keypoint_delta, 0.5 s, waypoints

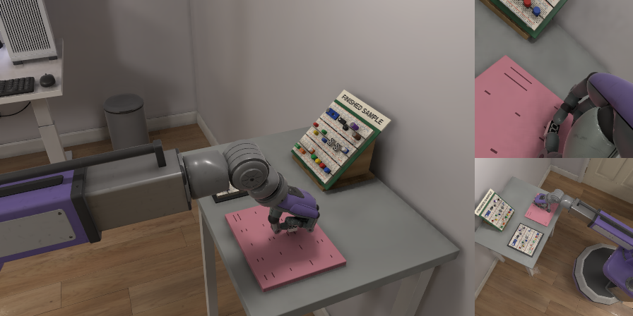R 108 556 561, 0 100 0, 94 0 35, 0, tips 18 33 104, 18 61 104, 7 33 77, -8 30 69, -17 31 62. Camera 1379, 0 56 83, 100 1 0

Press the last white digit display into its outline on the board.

R499475505502500500502500500t500501499i501496498m500501501r499500500l501501501
